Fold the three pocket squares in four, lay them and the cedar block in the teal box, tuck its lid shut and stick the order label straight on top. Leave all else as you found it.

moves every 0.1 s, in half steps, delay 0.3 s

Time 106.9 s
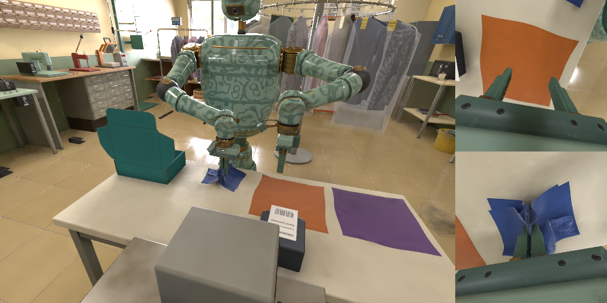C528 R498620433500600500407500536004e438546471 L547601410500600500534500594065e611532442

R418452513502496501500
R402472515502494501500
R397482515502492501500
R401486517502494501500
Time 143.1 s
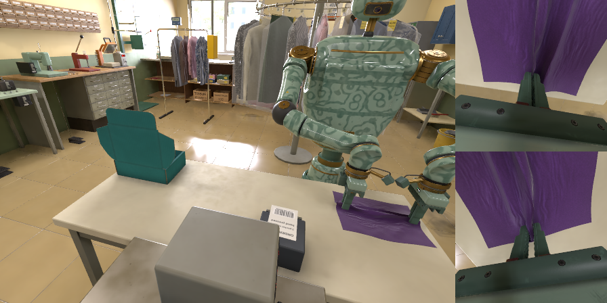C528 R602624390498600495466494406010e552561442 L648624374498600495534505594002e714547399

R490420470475500509500 L487422473473500509500
R489422463470500512500 L486424464470500510500
R486430460470500512500 L484428459470500512500
R488444465475500509500 L486444464475500509500
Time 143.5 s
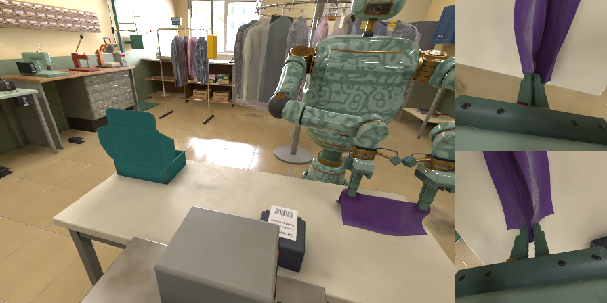C528 R601606385492597477467476409002e548553440 L645607368492597477533524591002e719539398

R491460473480500507500 L489460474480500507500
R495480485 L495478485488500504500
R498494495
L500500500
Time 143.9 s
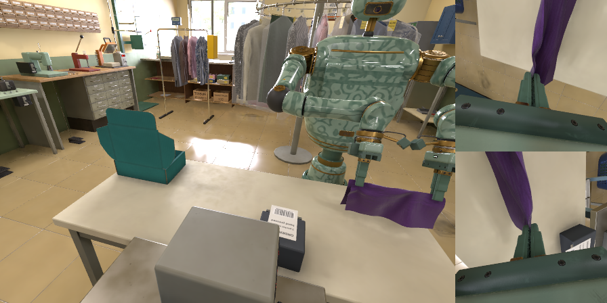C528 R598596378486591461469458415002e546548439 L643596361486591461531542586002e721536398

hold
hold
hold
R501500503
